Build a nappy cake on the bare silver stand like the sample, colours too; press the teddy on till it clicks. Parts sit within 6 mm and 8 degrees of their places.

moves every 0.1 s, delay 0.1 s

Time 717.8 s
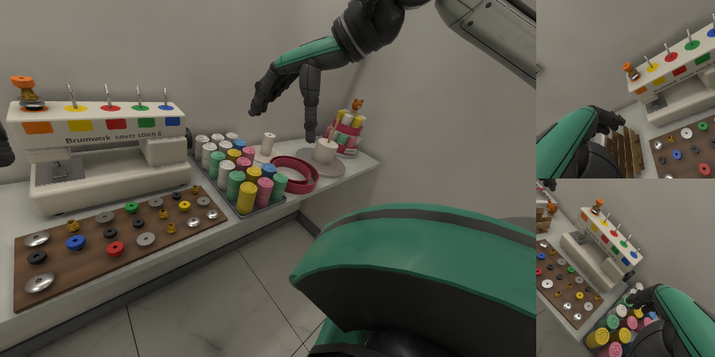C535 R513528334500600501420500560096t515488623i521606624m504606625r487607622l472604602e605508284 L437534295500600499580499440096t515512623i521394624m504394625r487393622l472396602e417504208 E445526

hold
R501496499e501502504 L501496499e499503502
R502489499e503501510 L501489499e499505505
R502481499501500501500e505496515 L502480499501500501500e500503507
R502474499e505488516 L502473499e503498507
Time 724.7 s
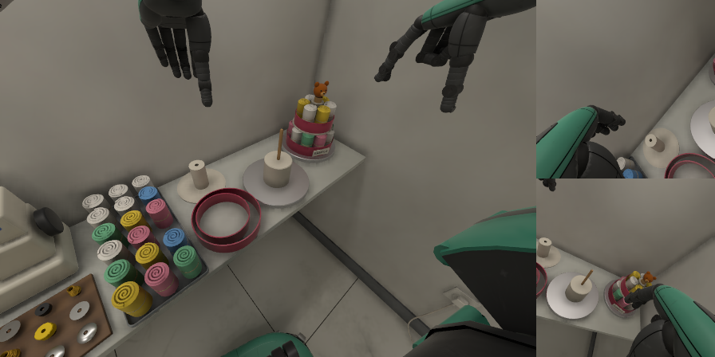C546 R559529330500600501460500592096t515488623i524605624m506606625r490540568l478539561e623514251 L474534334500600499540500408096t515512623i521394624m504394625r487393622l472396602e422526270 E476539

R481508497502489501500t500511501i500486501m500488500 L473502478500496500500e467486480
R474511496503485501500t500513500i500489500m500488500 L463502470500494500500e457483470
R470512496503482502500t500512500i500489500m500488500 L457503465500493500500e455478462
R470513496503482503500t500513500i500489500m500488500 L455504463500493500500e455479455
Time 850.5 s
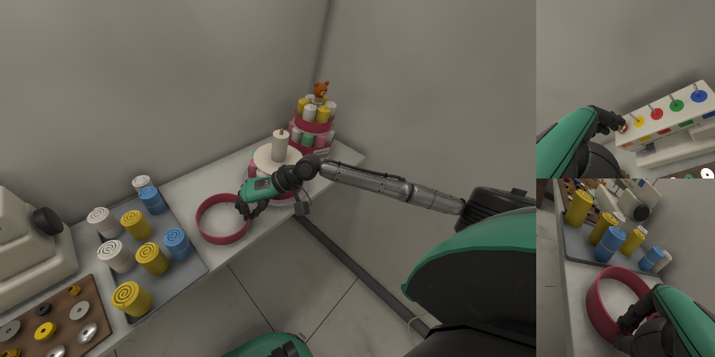C546 R494621329484599500401484501000t515538625i524552626m506553626r490540566l478539559e599566293 L376544253500600500581500442096t515512623i521394624m504394625r487393622l472396602e389535163 E476539

Rt503523490i498491496m499493495r500500497
Rt504524490i498494497m499491495l501501497
Rt504525490i498493497m499490495r500500497
Rr500500497l501500498
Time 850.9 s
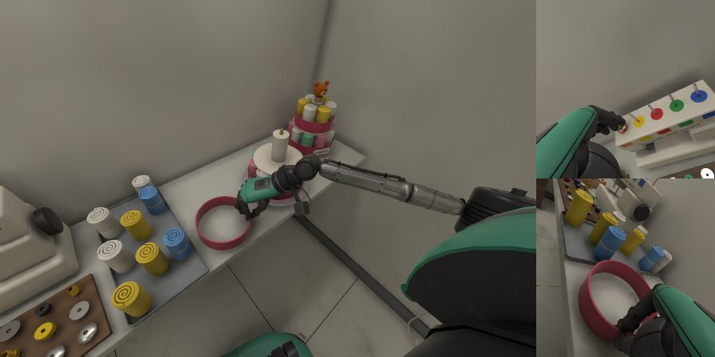C546 R494621329484599500401484501000t514539624i523549625m506554625r490540563l479540557e599566293 L376544253500600500581500442096t515512623i521394624m504394625r487393622l472396602e389535163 E476539

Rt505524491l500500498
Rm500490495r500500497l500500498
hold
R500498500t505524490r500501497l500501498
R500487500
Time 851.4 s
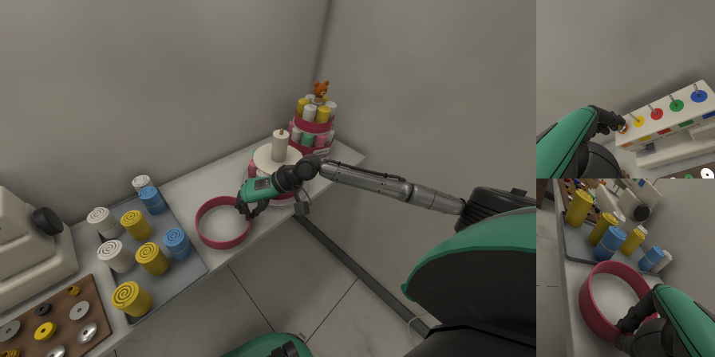C546 R494621329484599500401484501000t514539625i523549625m506554625r490540559l479540554e599566293 L376544253500600500581500442096t515512623i521394624m504394625r487393622l472396602e389535163 E476539

R500474500
R500459499r500501498l500501498
R501450499
R504446502500499500500
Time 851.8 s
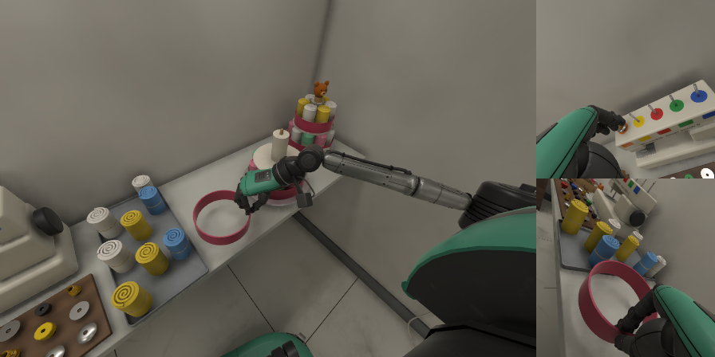C546 R494612329484599500401484501000t514539625i523549625m506554625r490541557l478541552e601563294 L376544253500600500581500442096t515512623i521394624m504394625r487393622l472396602e389535163 E476539

R509447506t505524490m499489494r499502499
R518452514
R525458521500500500500
R530462525
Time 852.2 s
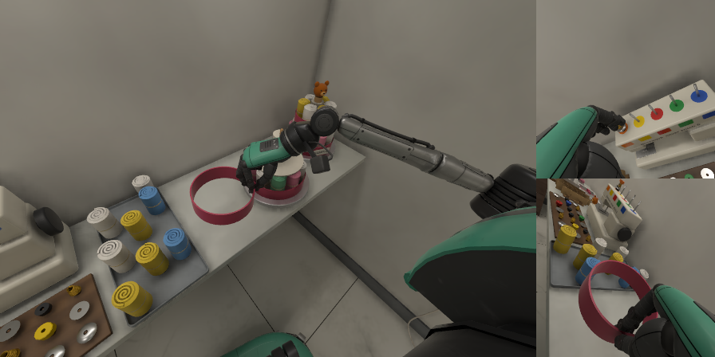C546 R498590332484599500401484500000t514539625i523549625m506554625r490543556l478542551e603556295 L376544253500600500581500442096t515512623i521394624m504394625r487393622l472396602e390535163 E476539

R532464526
R533464527e505484499
R532464527e503486501
R532463527
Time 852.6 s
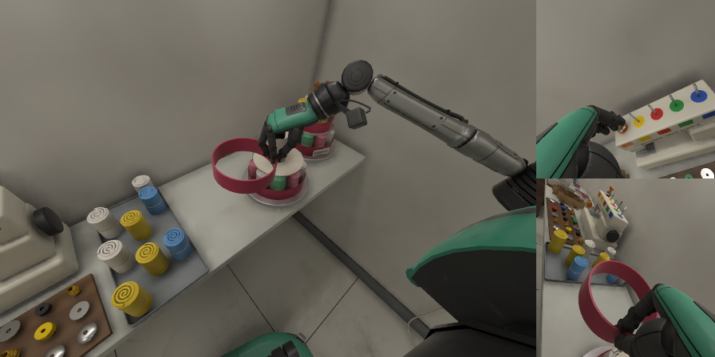C546 R511575342484599500401484500000t514539625i523549625m506554625r490543556l478542551e606549294 L376544253500600500581500442096t515512623i521394624m504394625r487393622l472396602e389535163 E476539

R532466528
R532468532
R531475536t506524489i498494497
R526491540
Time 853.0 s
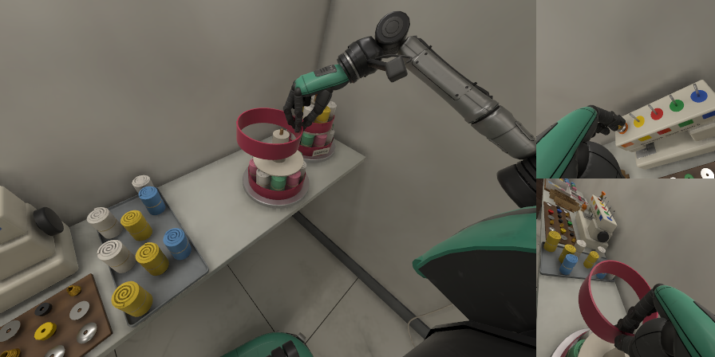C546 R524561354484599500401484501000t514539625i523549625m506554625r490543556l478542551e605546297 L376544253500600500581500442096t515512623i521394624m504394625r487393622l472396602e389535163 E476539

R519511541501500500500
R510533530
R504548516
R501555505
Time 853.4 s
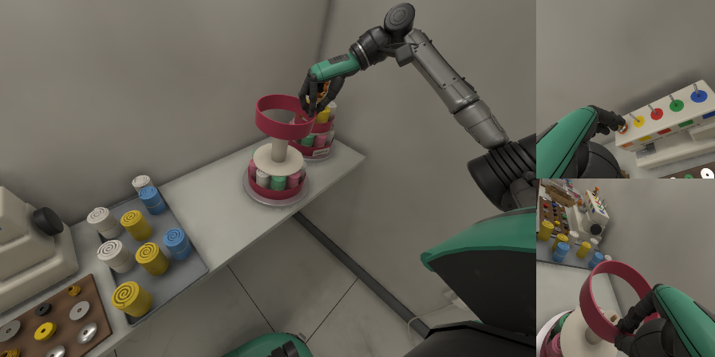C546 R532564369483599500401483500000t514539624i523549625m506553625r490543556l478542551e598549302 L376544253500600500581500442096t515512623i521394624m504394625r487393622l472396602e389535163 E476539

R500552501e505510492
R499542500
R500529500
R500516500
